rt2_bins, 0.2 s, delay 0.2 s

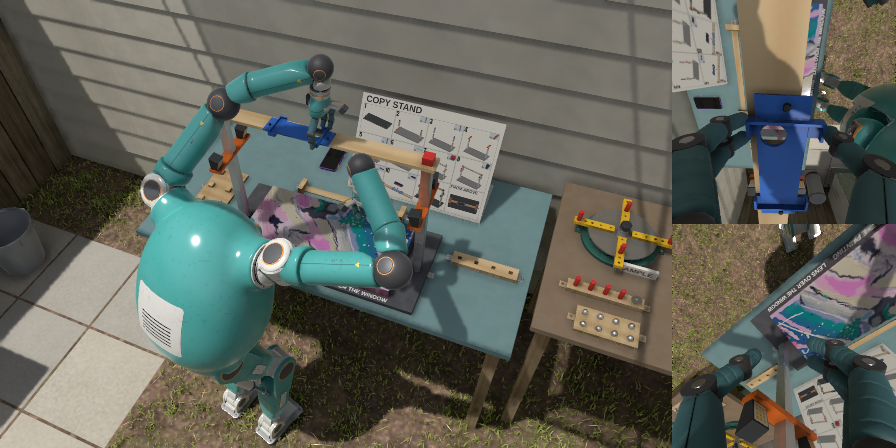R 357 -310 1087, 10 -3 -99, 35 93 1, 50, tips 0 -34 145, 12 33 147, -12 33 147. L 449 -69 1238, -2 8 -100, -97 -23 0, 80, tips 0 51 145, 12 -46 146, -12 -46 146. Base. Camera -550 -951 2346, 50 43 -75, 60 -80 -4

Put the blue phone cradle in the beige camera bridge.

0 128 128 128 128 128 128 63 128 120 128 128 137 128 128 137 128 128 128 128 128 128 128 86 128 135 128 128 122 128 128 122 128 128 128 128
